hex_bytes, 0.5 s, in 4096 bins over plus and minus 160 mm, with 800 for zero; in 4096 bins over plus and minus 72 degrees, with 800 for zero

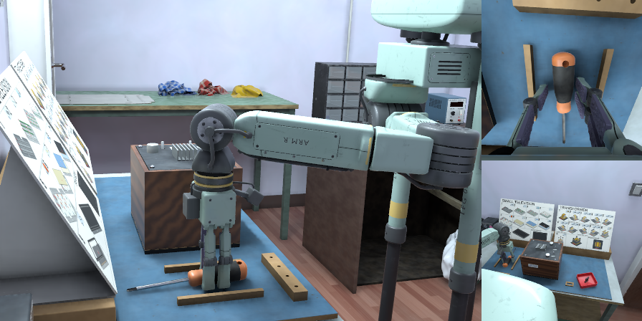R -35 411 902, 0 100 0, 33 0 -94, 48. Base. Camera 441, 1 24 97, 100 -4 0

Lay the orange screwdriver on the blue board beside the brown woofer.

87E81579880080080099E800800800
